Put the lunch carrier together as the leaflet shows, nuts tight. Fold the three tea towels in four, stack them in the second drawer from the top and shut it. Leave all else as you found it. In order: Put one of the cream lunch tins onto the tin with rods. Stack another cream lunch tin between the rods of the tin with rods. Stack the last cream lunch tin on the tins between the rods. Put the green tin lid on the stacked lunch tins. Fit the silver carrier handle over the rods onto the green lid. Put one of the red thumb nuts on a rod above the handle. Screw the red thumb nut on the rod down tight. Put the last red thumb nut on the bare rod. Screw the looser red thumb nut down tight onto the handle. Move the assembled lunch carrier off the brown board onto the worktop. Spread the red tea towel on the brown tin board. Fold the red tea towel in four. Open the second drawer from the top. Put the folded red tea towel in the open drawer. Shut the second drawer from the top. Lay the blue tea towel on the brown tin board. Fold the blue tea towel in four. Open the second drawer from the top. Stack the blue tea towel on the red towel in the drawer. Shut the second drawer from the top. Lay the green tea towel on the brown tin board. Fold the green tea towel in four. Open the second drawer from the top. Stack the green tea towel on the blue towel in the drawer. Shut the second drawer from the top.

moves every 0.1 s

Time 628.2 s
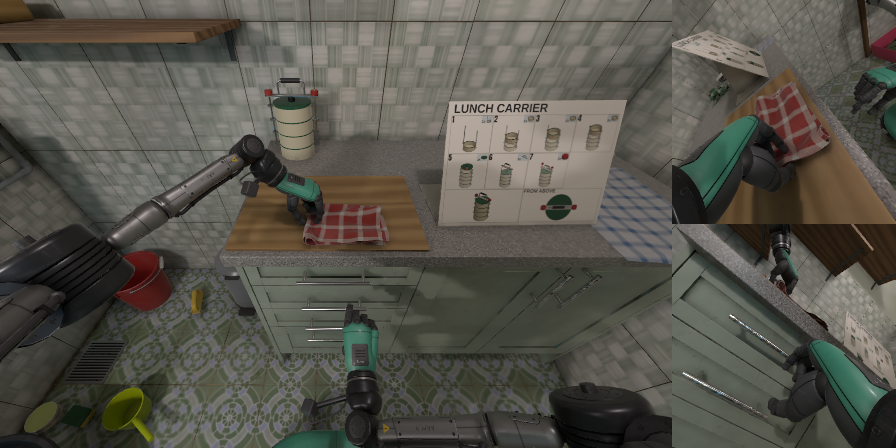C544 R506648322500563578499422563031t515515625i515578625m506543574r490540566l479539560e579593261 L478605369507600501400507493008t515470624i515437625m507456573r490460565l479461559e417559295 E500540

L500501500t500501501i500498501m499500501r500500501l500500501
Lt500502501i500498501
L500501500t500499500i500499500r500500502l500500502
Lt501491498i501508498m500500498r500499498l501499498
Lt502485495i502513495r500500497
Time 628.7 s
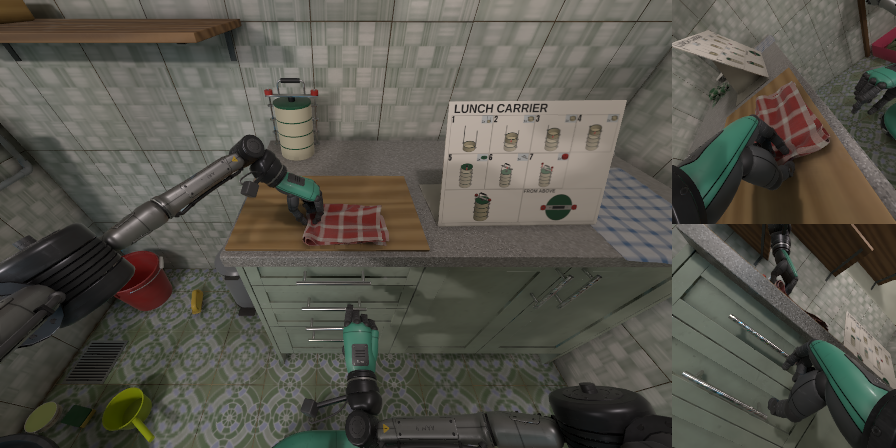C544 R506648322500563578499422563031t515515625i515578625m506543574r490540566l479539560e579593261 L478605369507600501400507493001t515465623i516441624m506456573r490460565l479460558e417559295 E500540

Lt502484495i502515495m500500497r500500497
Lt503483494i503516494m500500497r500500497l500500498
Lm500500497r500500497l500500498
Lt502485494i502515494m500500497r500500497l500500498
Lt502484494m500500497r500500497l501499498
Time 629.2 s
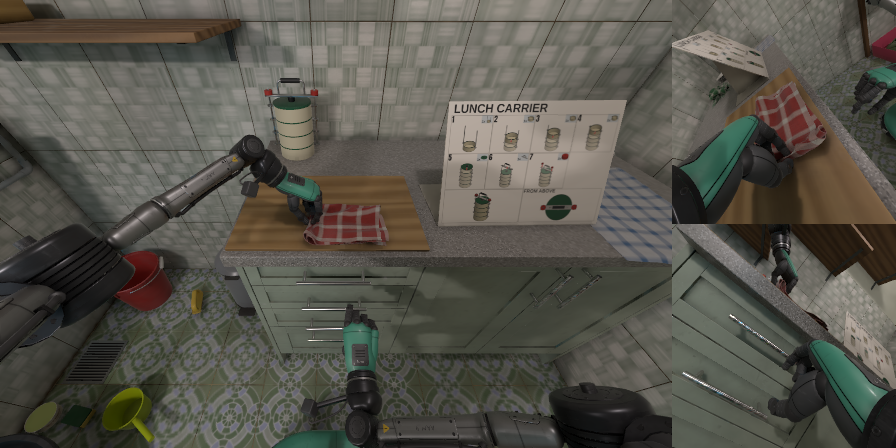C544 R506648322500563578499422563031t515515625i515578625m506543574r490540566l479539560e579593261 L478605369507600501400507493000t515461622i516445623m506456568r490460560l479460555e417559295 E500540

Li502516494m500500497l500499498
L500501500t503483494m500500497r500499497l500499498
Li503516493m500500497l500500498
Lt503481493i503517493l500499498
Lm500499498r500499499
Ll500499499
Lr499499499
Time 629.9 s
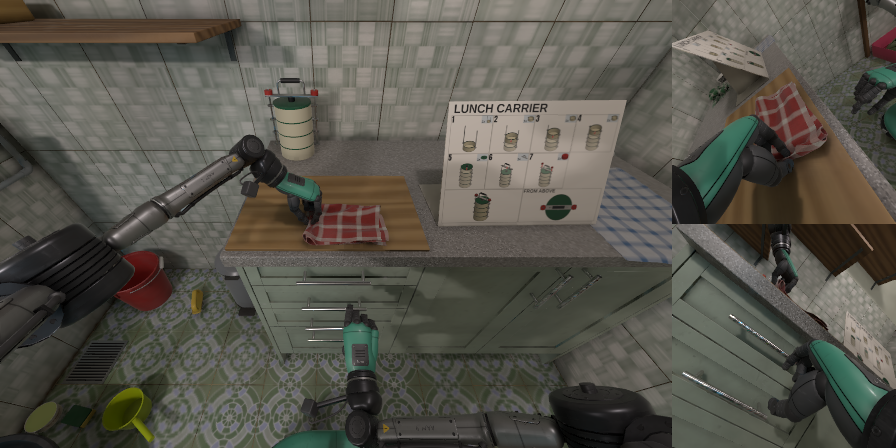C544 R506648322500563578499422563031t515515625i515578625m506543574r490540566l479539560e579593261 L478605369507600501400507493000t515462623i516445624m506456563r490459557l478458551e417559295 E500540

Lt503480492r499499499
hold
Lr500499499
hold
Li503518492
hold
L500500500
L501497499
L501492499i496516492
